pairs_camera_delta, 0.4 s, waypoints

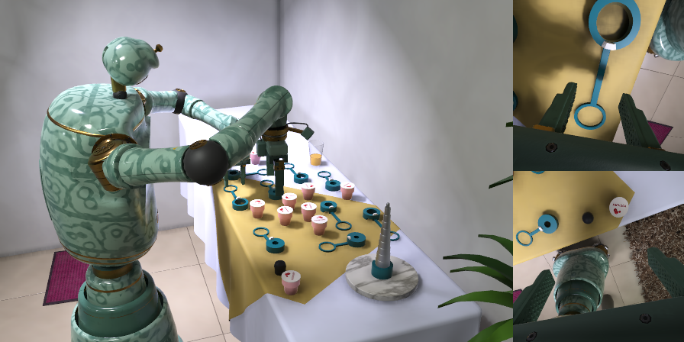R 48 25 1394, 2 91 42, 16 41 -90, 110. L -79 40 1951, 2 91 42, -96 14 -25, 50. Base. Camera 928, -2 -90 -43

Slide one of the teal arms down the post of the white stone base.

R: position x=+0 y=+0 z=+0 | L: position x=+1 y=+19 z=+12 rotation rx=+0.0 ry=-0.3 rz=-0.1 grip=-20
